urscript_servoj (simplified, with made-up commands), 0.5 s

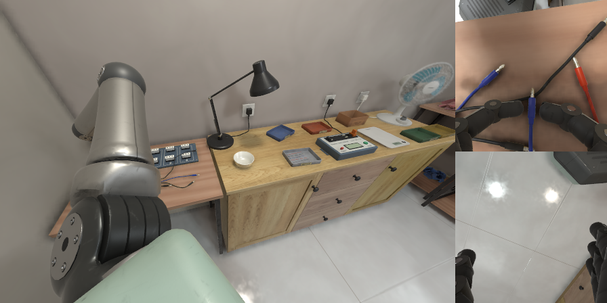R joints -9 107 -8 135 -66 1 45, 322 -410 -5, 0 0 -100, 0 100 0, 126, tips 0 -75 145, 23 74 147, 0 74 147, -23 74 147. L joints 132 53 98 88 52 50 84, 80 664 5, -16 -39 -91, -77 62 -13, 16, tips 0 18 129, 23 -101 130, 0 -16 130, -23 -102 129. Torso joints 602. Base. Head 45 38. Camera 113 62 552, 56 56 -62, 71 -71 0
right: servoj([-0.1579, 1.8696, -0.1332, 2.3488, -1.1540, 0.0107, 0.7837])
right: rq_move(0)
right: set_thumb([0.000, -0.075, 0.145])
right: set_index([0.023, 0.074, 0.147])
right: set_middle([0.000, 0.074, 0.147])
right: set_ring([-0.023, 0.074, 0.147])
left: servoj([2.3054, 0.9203, 1.7154, 1.5417, 0.9104, 0.8658, 1.4671])
left: rq_move(224)
left: set_thumb([0.000, 0.018, 0.129])
left: set_index([0.023, -0.101, 0.130])
left: set_middle([0.000, -0.016, 0.130])
left: set_ring([-0.023, -0.102, 0.129])
set_torso([0.602])
set_base([0.000, 0.000, 0.0000])
set_head([0.7859, 0.6645])

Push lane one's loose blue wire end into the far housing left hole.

left: servoj([2.3048, 0.9188, 1.7149, 1.5437, 0.9104, 0.8634, 1.4662])
left: rq_move(249)
left: set_thumb([0.000, 0.012, 0.129])
left: set_index([0.023, -0.103, 0.129])
left: set_middle([0.000, -0.008, 0.131])
set_base([0.000, 0.000, -0.0001])
